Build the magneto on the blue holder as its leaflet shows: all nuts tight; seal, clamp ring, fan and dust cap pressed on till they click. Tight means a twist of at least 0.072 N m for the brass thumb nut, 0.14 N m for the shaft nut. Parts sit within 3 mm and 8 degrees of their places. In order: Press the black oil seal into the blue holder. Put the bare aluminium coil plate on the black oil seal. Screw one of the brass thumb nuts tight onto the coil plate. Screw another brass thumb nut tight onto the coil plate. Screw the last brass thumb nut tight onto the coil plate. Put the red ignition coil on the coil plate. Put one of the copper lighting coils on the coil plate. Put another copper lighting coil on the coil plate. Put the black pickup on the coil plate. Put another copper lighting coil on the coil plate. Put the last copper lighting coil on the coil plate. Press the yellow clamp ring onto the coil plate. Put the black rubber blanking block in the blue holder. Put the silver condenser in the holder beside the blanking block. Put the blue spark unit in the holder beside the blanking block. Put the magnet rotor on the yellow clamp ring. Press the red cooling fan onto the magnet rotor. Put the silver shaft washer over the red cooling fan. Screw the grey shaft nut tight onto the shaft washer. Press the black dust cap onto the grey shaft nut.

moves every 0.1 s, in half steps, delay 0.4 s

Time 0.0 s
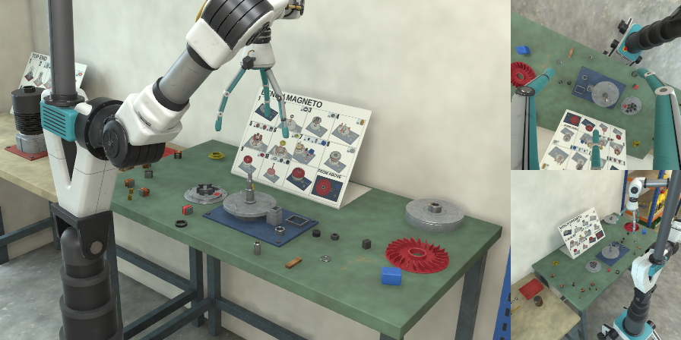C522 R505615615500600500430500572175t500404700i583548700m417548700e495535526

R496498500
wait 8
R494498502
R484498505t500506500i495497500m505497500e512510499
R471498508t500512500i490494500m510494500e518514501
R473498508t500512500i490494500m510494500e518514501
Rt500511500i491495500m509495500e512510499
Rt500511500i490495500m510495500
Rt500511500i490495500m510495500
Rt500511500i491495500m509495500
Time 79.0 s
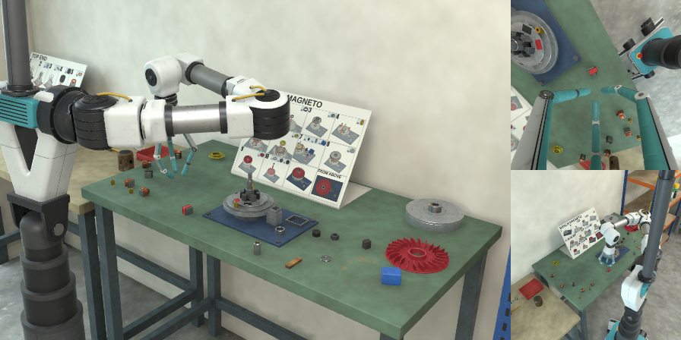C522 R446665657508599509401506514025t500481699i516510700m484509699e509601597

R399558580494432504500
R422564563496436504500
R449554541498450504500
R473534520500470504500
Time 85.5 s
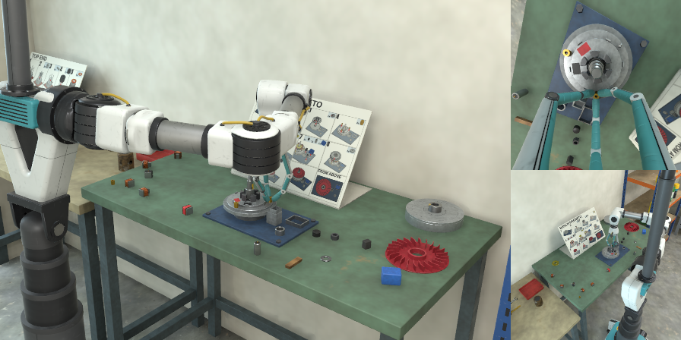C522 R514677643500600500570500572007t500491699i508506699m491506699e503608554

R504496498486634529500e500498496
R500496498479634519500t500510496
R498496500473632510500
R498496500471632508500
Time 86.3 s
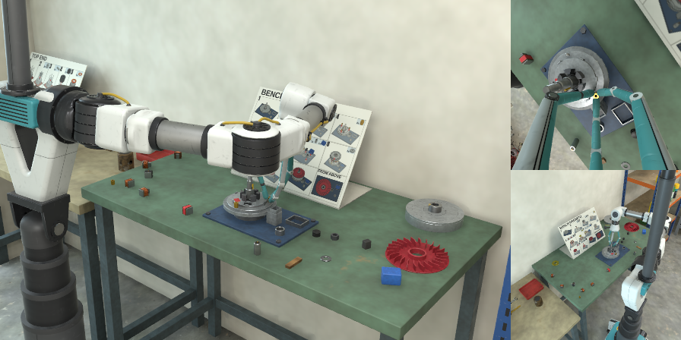C522 R514677643478597506590522462007t500490699i509504699m492506699e502608554

R496496500471632508500
R496496498471632508500
R496496498471632508500
R496496500469634508500
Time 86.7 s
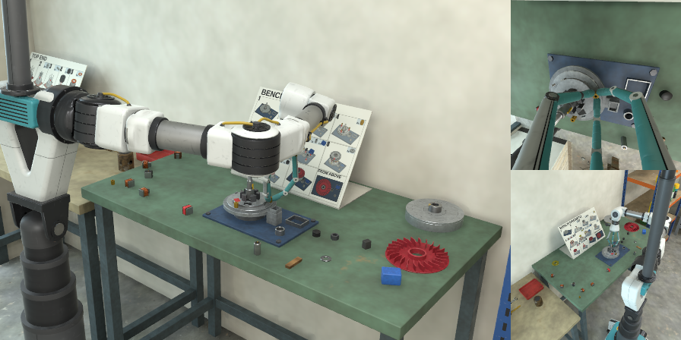C522 R514677643479598506535513407007t500491699i509503699m492507699e502608553

R494496500469634508500t500509497i484498495m511489494e502496500
R494496500469634508500
R494494500471632508500
R494496500471632508500
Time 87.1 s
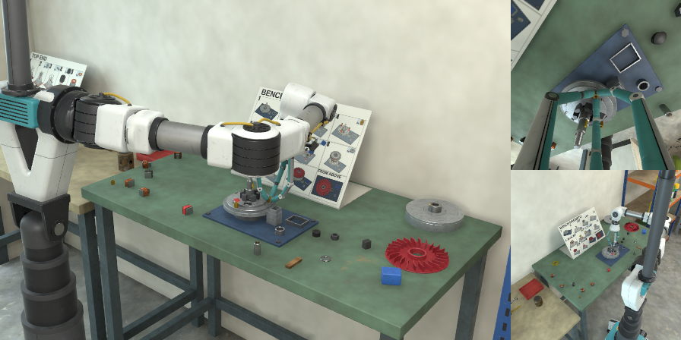C522 R515677643478597506459497409007t500491698i509504699m491506699e502608553

R494496502471632508500
R494496502469634508500
R496494502469634508500
R496494502471632508500
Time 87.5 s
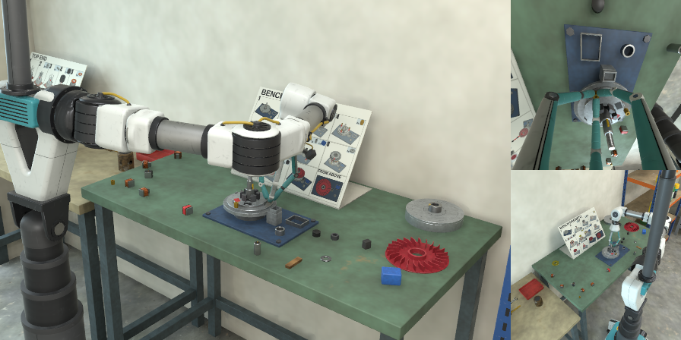C522 R515677642478597506407482467006t500491698i508504699m490506699e502607553

R496496502471632508500
R496496502471632508500
R496496502471634508500
R498496502472626506500
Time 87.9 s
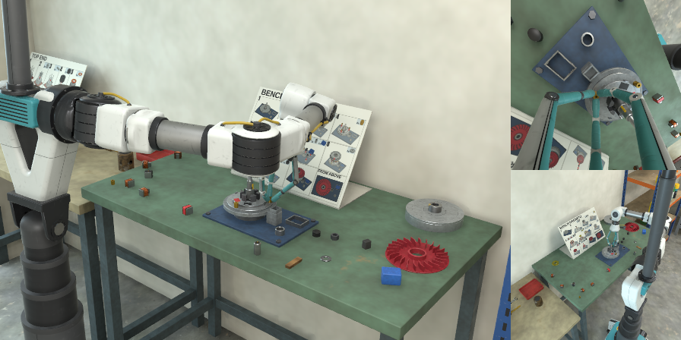C522 R514677642478597505418479554007t500491698i508505699m490506699e502608553

R498496502480590505500
R498496502490548503500m513493495
hold
Ri487493494m514495495
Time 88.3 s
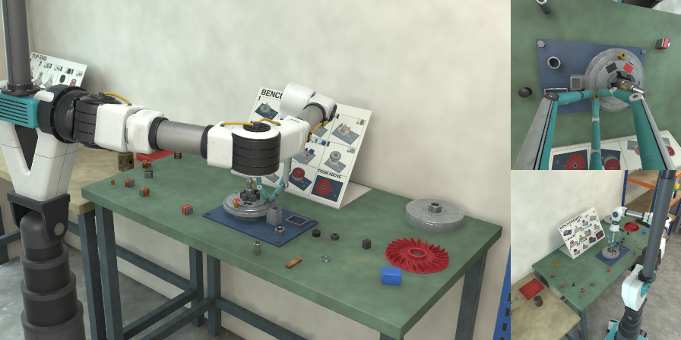C522 R514677642478597506481490598007t500491698i508506699m490504699e502608553

hold
hold
R498494500502490498500t500505499i493496497m507498498
R498494500506474498500t500501500i500501500m500500501
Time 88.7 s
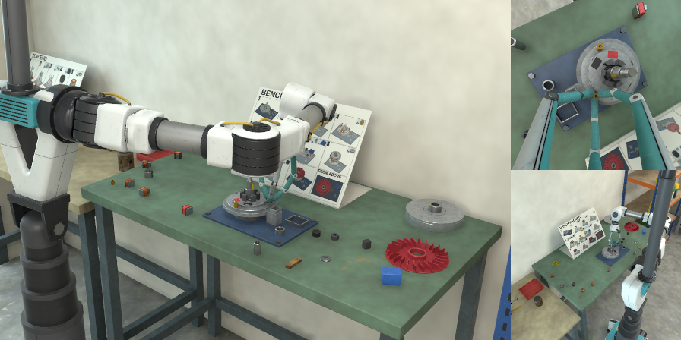C522 R514677643478597506512497599007t500490699i507507699m490503698e502608554

R498492500514434497500t500499500i501501500m499500500
R498492500522398493500t500499500i501501500m499501500
R496492500529370492500t500498499i502501500m499501499
R496494500531360492500
R496496498531356492500
